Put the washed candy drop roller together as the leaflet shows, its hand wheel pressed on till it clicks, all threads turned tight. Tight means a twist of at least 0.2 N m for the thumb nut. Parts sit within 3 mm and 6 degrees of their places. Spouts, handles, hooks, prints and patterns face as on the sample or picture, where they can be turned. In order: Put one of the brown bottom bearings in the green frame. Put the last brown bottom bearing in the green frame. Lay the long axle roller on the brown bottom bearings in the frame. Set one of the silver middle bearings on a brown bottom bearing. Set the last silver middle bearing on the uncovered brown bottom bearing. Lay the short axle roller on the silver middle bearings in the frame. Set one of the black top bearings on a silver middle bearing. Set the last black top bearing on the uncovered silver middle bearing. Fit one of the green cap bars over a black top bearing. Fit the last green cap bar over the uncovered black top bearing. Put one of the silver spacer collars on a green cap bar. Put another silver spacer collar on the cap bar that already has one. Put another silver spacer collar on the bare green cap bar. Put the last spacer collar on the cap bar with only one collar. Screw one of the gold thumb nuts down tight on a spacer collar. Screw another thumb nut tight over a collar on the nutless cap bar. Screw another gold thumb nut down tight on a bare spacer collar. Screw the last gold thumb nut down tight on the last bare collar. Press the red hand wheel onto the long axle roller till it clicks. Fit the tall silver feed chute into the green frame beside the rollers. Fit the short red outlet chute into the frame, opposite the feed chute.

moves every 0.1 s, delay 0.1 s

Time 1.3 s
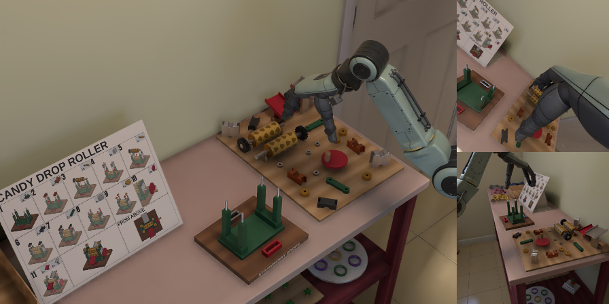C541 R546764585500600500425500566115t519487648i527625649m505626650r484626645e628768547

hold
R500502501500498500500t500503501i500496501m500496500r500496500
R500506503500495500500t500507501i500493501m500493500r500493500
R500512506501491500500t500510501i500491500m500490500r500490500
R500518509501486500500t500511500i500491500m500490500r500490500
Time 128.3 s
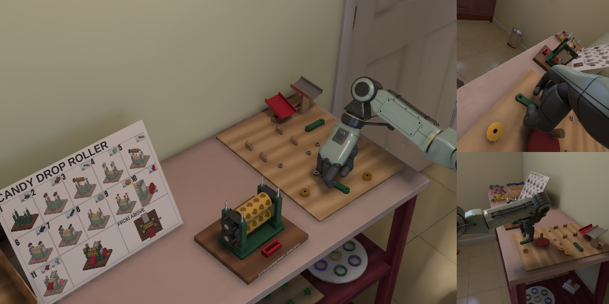C541 R572830604501600500434501425014t522533629i523580631m508552590r487548580e647776567

R500512500
R500511500
R500508500
R500504500
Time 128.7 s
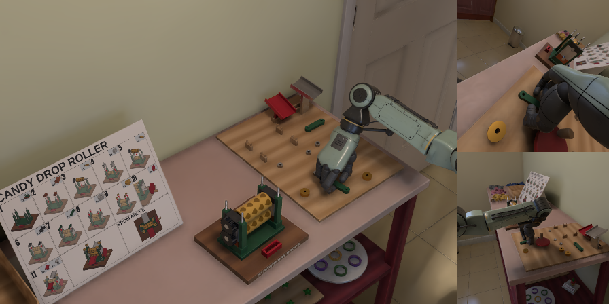C541 R572835604501600500434500425014t522533629i523580631m508552590r487548580e647776567

hold
R501501500t500502500i500498500
Rt500505500i501495500
hold
R500501500i501495500
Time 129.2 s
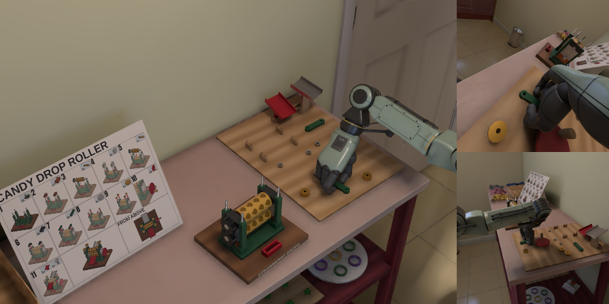C541 R572835604501600500433500425009t522536629i524577630m508552590r487548580e647776567

Ri500496500
Rt500501500i500496501
Rt500499500i500496501
Ri500499500
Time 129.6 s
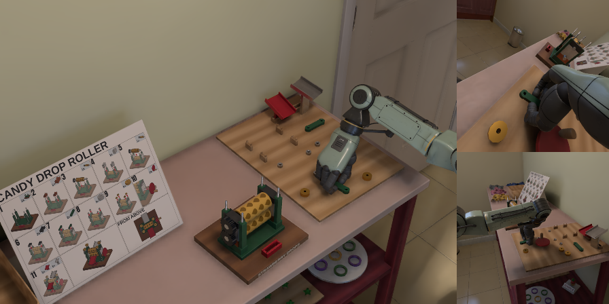C541 R572835603501600500433500425005t522538629i524573630m508552590r487548580e647776567

Rt500502498i500498498m500500498r500500498
Rt501506497i501497497m500500496r500500496
Ri501496498
R500497500t501506498i501495498m500500496r500500496
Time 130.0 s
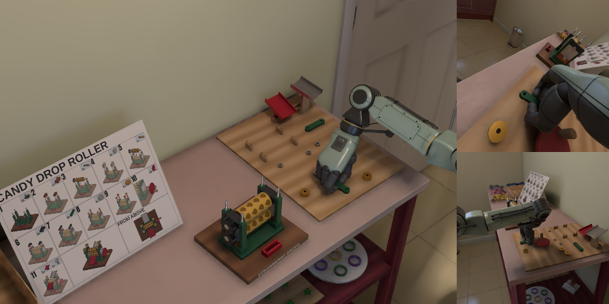C541 R572835604501600500433501425004t522538628i524572629m508552587r487549577e647776567

R500493500m500500496r500500497
R500491500m500500496r500500497
R499489499i501494498m500500496r500501497
R493484495m500500496r500501497
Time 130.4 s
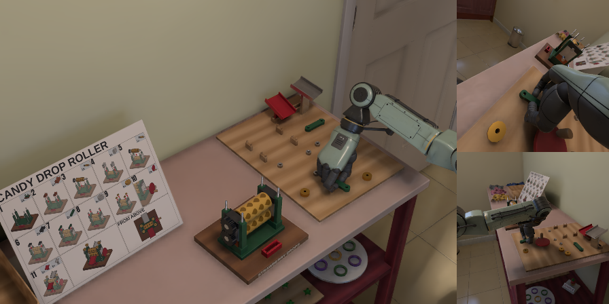C541 R572832604501600500433501425004t523539628i524571630m508552582r487549573e647776567

R486478489
R478473482t500506498m500500497r500501497
R471471477499501501500
R469470475m500501498r500501498
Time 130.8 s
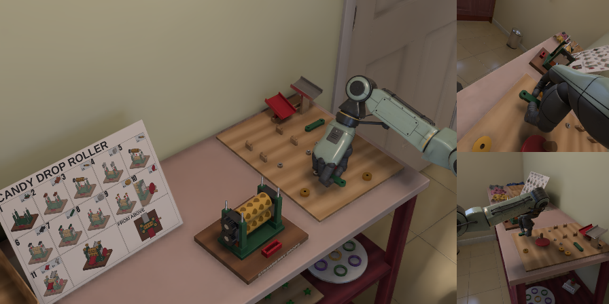C541 R564822597501600500433501425004t522539628i525571630m508552578r487550569e643775566

R469470475499501500500
R469469476
R470469476499501501500
R470468476
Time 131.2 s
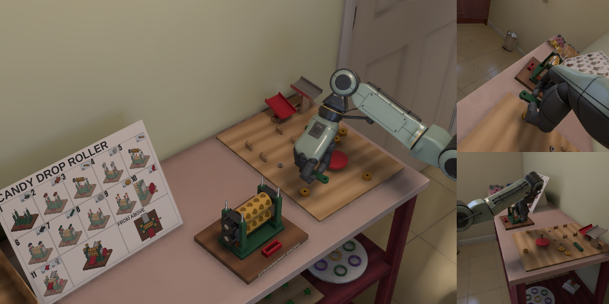C541 R550808586501600500432500427004t522539628i525571630m508553576r487551568e635773566

R470468476499501501500
R469471475
R467475474
R465482472499501501500
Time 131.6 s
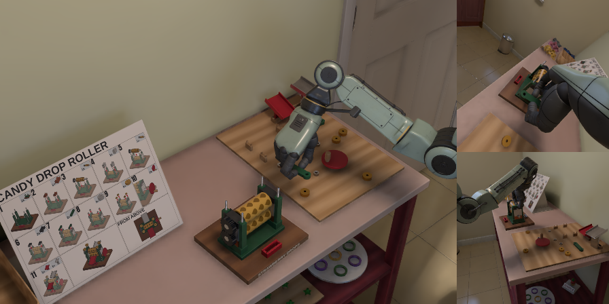C541 R537795575500600499431499427004t522539628i525571630m508553576r487551568e624768566

R463490470499502501500
R462496469
R461499469500501501500
R461500469
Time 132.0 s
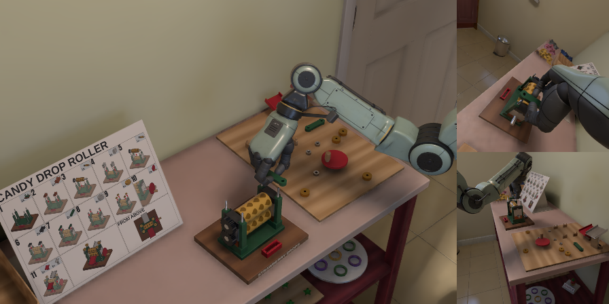C541 R520791561500600498430499429004t522539628i525571630m508553576r487551568e613763562

R462501469499501501500
R466501472499502502500
R471503476
R481508485
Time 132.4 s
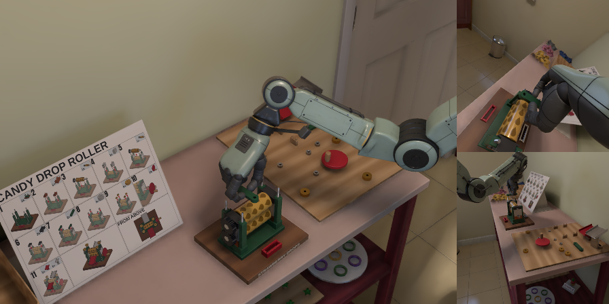C541 R504792548499600498429498430004t522539628i525571630m508553576r487551568e603756557

R492511494
R498508500
hold
hold
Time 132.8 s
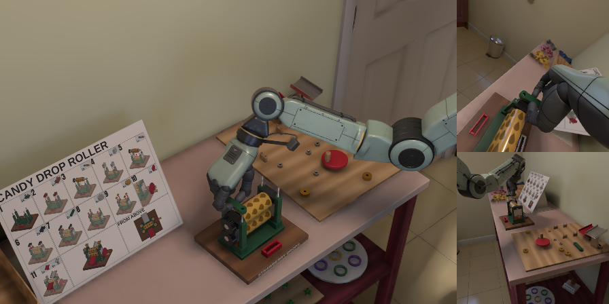C541 R500795545499600498429497430004t522539628i525571630m508553576r487551568e602756557

Rt502505499i501494497m500501499r500501499
hold
hold
hold
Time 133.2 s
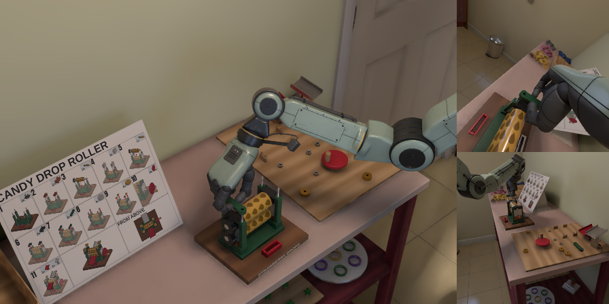C541 R500795545498600498428497430005t523539629i525571630m508554575r487552567e602756557

R501501501499501499500
R501503501498502498500
R501505501
R500506501
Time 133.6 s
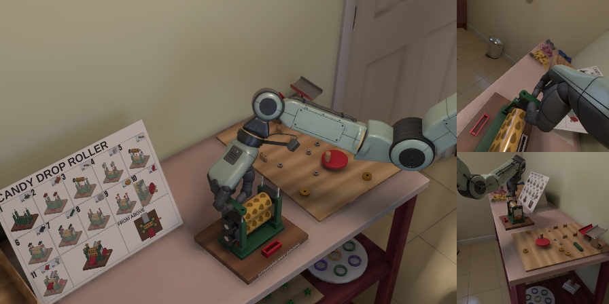C541 R500796545500600496427497431005t523539629i525571630m508554575r487552567e602756557

R500505500500501500500
hold
hold
hold
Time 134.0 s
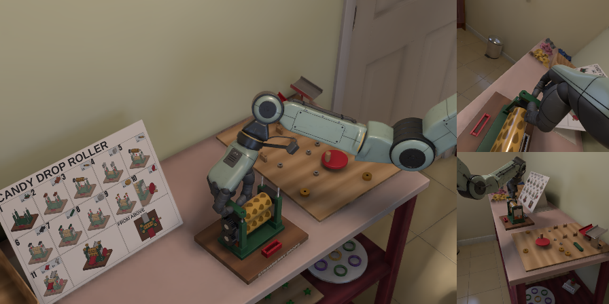C541 R500798545500600496427497432005t523539629i525571630m508554575r487552567e602756557

R500506500
R500512500
R501514500
R501511500
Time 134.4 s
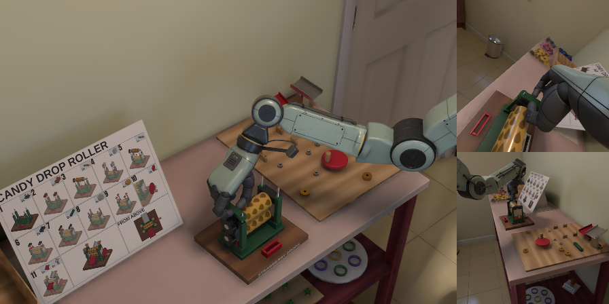C541 R500802545500600496427497432005t523539629i525571630m508554575r487552567e603757557

R501506500
hold
hold
R500501500t500503499i500497498
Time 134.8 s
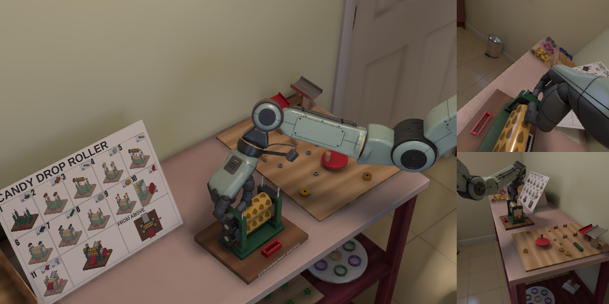C541 R500803545500600496427497432005t523539628i525571630m508554575r487552567e603757557

Rt500499500i500499500
Ri500501500
Rt500499500
Rt500499500i500501500
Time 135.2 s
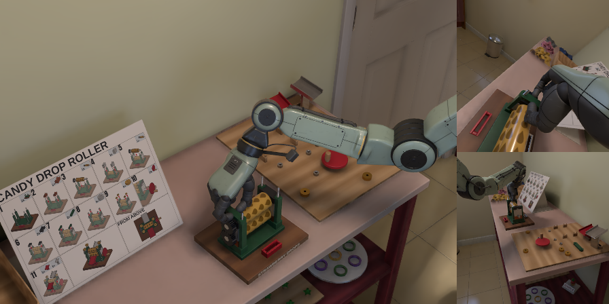C541 R500803545500600496427497432006t523538628i524572630m508554575r487552567e603757557

Rt500498500i500502500
Rt500494502i499506500m500500501r500500501
Rt500492502i499509500m500499506r500498506
Rt500493501i499508500m500499507r500496508
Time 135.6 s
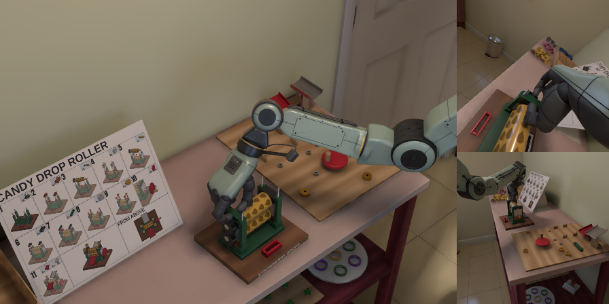C541 R500803545500600496427497432013t523534629i524578630m508554577r487551569e603757557

Rt500494500i500502500m500500507r500497508
R501497500i500499500m500500507r500499506
R500489500t499498501m500499506r500500504
R502479505500501500500t500501500m500499504
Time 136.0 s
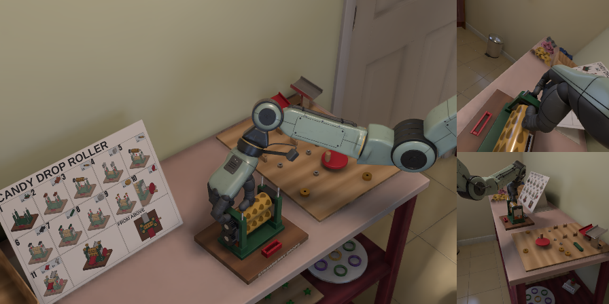C541 R500801545500600496427497432019t523528629i523580630m508553587r487548578e603757557

R506471513501503501500t500505499i500497499m500500499r500501499
R512473524502505502500t500503500i500501501m500500502r500500501
R519481537503508502500m500500502
R523491545504511502500i500502501
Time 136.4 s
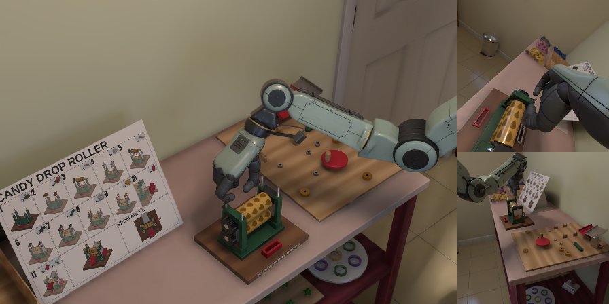C541 R505790556497600499421497438015t523532629i523580631m508552589r487548579e607760560

R524499547505511502500
R523505547505511502500
R522509546505511502500
R522512546505511501500
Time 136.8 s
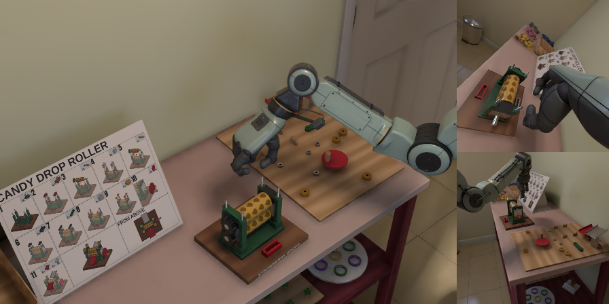C541 R515792577493600507412497453015t522532629i523581631m508552590r487548580e619766564

R523513546505510501500
R523514546505510501500
R522515545506511501500
R522515545506511501500
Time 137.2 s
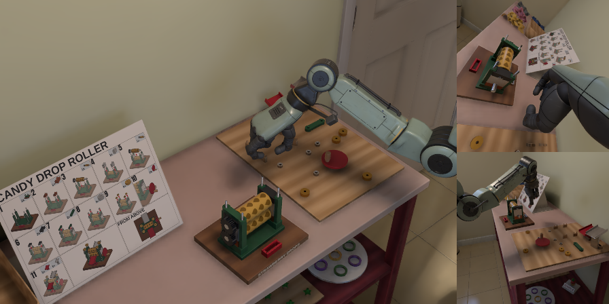C541 R525798598493599515405498468015t522532629i523581631m508552590r487548580e628770566

R522514545506511501500
R522513546506511501500
R522513546506511500500
R522513546506511500500
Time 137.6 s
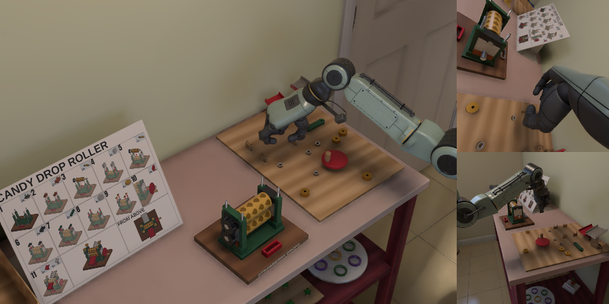C541 R535804619495597524401499484015t522532629i523581631m508552590r487548580e635772568

R521512545506511500500
R521512545506511500500
R521512546506511500500
R521512546506511499500
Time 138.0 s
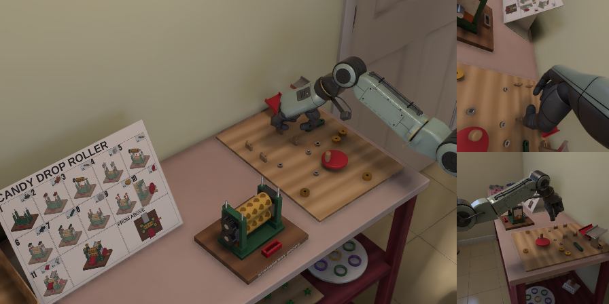C541 R545809640500595532400499501015t522532629i523581631m508552590r487548580e638773571

R521512546506511499500
R521512546506510499500
R520512544506510499500
R516518535505508499500
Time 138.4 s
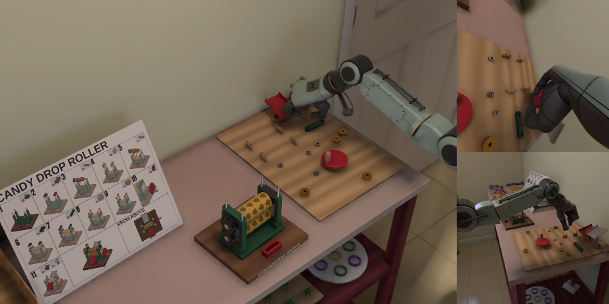C541 R555815661507592539402500517015t522532629i523581631m508552590r487548580e639772576

R509526520503505499500
R503528508
R500524502
R499515500
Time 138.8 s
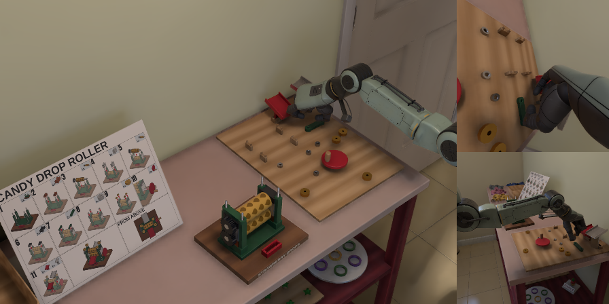C541 R558826667510591541402501522015t522532629i523581631m508552590r487548580e639771577

R499506499
hold
hold
hold
hold
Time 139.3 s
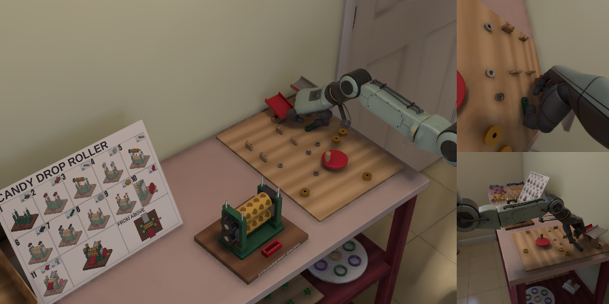C541 R557828667510591541402500522015t522532629i523581631m508552590r487548580e639771577

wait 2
R500504500
R500509499
R499511499
R499512500
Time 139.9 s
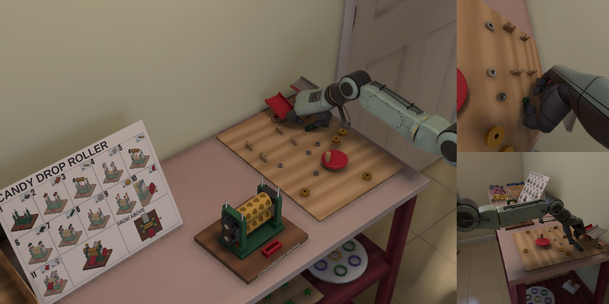C541 R557830667510591541402501522015t522532629i523581631m508552590r487548580e639771577

R500510500
R500509500t500502500i500498500
R500505500t500505500i500494500
hold
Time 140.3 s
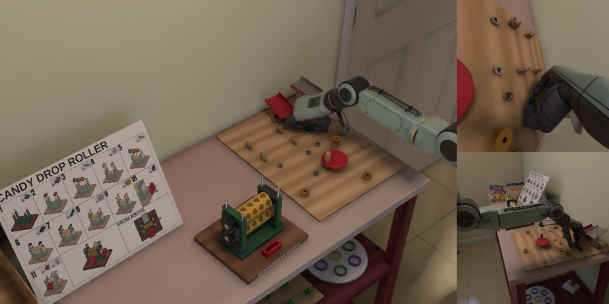C541 R557834667509591541402500522014t522533629i523579630m508552590r487548580e639771577

R501502499500500500500t500499500i501495500
Ri501495500
Ri501495500
Ri500495500
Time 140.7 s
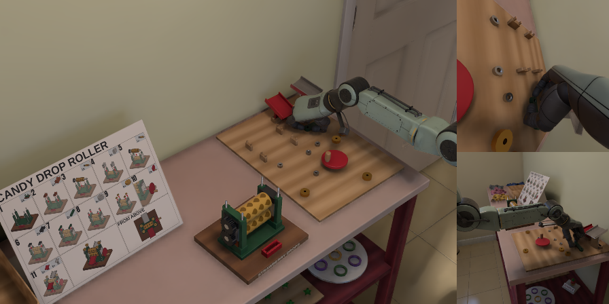C541 R557834667509591541402500522010t522533629i524573630m508552590r487548580e639771577

Rt500501500i499500500
Rt500504499i500498499m500500499r500500499
Rt500507498i501496498m500499496r500500497
R501502500500501500500t500507497i501494497r500500496
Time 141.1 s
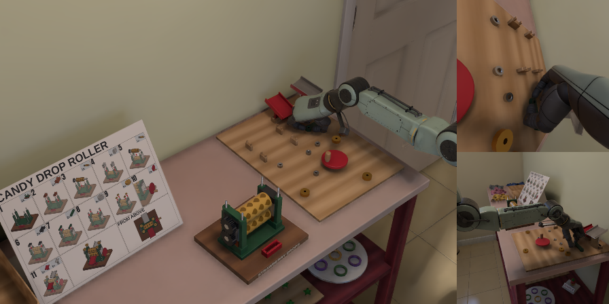C541 R557834667509591541402500522008t523535629i524571630m508552589r487548579e639771577

R502502499500504500500m500500496r500500496
R502501497500507500500t501506498i501494498m500500496r500500496
R503500495500512500500m500500496r500500497
R505500493500517500500m500500496r500501497
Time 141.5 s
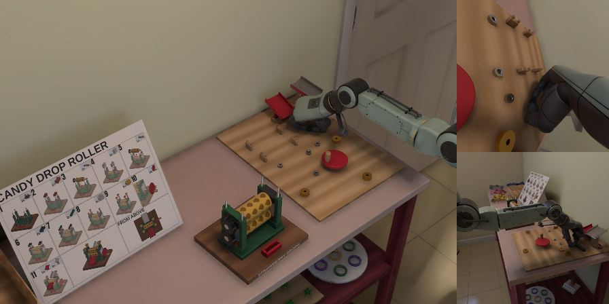C541 R558834666512591540405500530005t522537628i524570630m508552583r487548574e639772575

R505500492500520500500i501493498m500500496r500501497
R505500491500521499500
R505500492500520499500m500500497r500501497
R505501493500519500500
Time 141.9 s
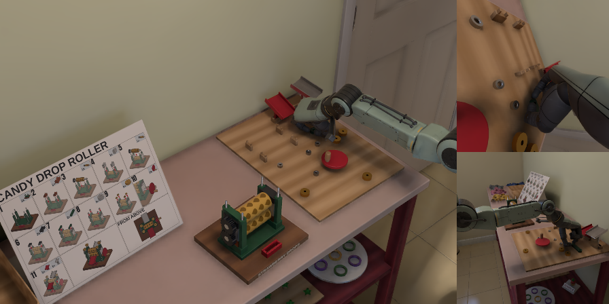C541 R560834662524591534418500557005t523537629i524570631m508552579r487549570e638772571

R504501495501514500500t500506497i501494497m500501498r500501498
R503501497501509499500
R501501498m500502498r500502499
hold
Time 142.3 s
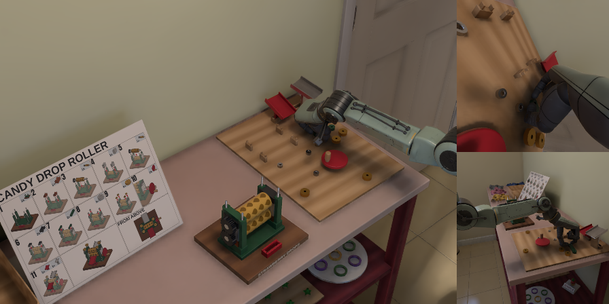C541 R562834660530591530430499571005t522537629i524570631m508553577r487550568e636772571

Ri501495497
Ri501494497
R500500499499501500500
R500500499499503500500
R499499500500505500500t501505498
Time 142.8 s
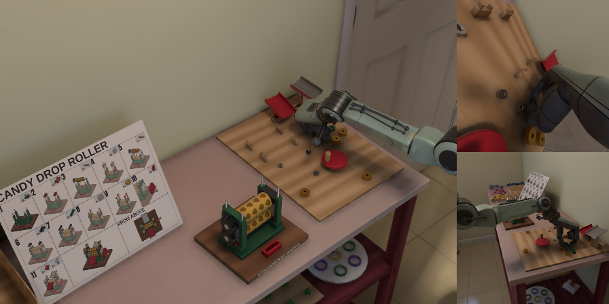C541 R562834660530591529431500572006t522537629i524570630m508554575r487552567e635772571

R498498500500508500500t501503499i501497499
R498497500500510500500t500502499m500499502r500499501
R498497500500511500500m500499503r500499502
R498499500500512499500m500499503r500499502
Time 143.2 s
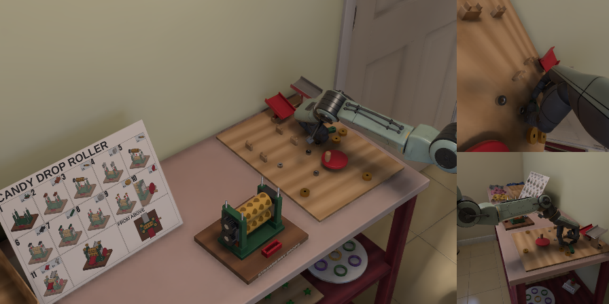C541 R562833660534591525441500581005t522537629i525569631m508554576r487551568e631770572

R498498500500512499500m500500502r500499502
R498498499500511500500
R498499500501510500500
R498499500500510500500
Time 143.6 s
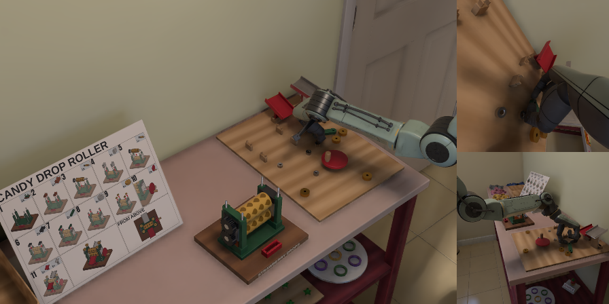C541 R561833659538591518456500590005t522537629i525569631m508553579r487550570e626767574

R498499500500508500500t501502499
R499499500500506500500
hold
R500500499500501500500m500500501
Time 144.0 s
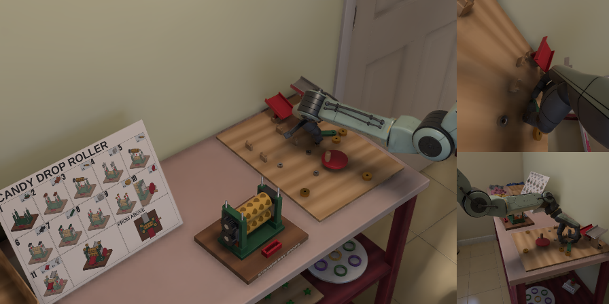C541 R561833659539591514467500594005t523537629i525569631m508553579r487550570e622764576

hold
R500499500
hold
hold
